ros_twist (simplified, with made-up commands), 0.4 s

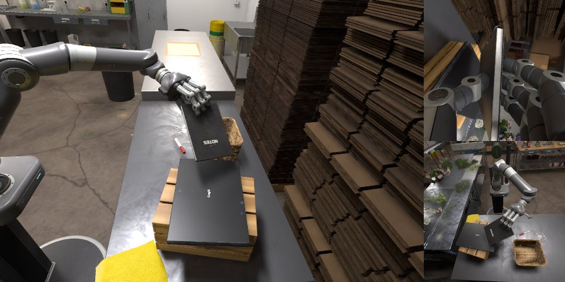R 810 84 352, 67 -62 -41, 29 -28 91, 7, tips 0 -19 174, 30 16 174, 0 11 178, -30 8 178. Camera 726 -627 761, 15 78 -61, 99 -14 6

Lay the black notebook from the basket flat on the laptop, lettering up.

twist: {linear: {x: -0.004, y: -0.082, z: -0.084}, angular: {x: -0.27, y: -0.22, z: -0.51}}
gripper: {position: 0.000}
thumb: {thumb_x: 0.000, thumb_y: 0.000, thumb_z: 0.000}
index: {index_x: 0.000, index_y: 0.000, index_z: 0.000}
middle: {middle_x: 0.000, middle_y: 0.000, middle_z: 0.000}
ring: {ring_x: 0.000, ring_y: 0.000, ring_z: 0.000}
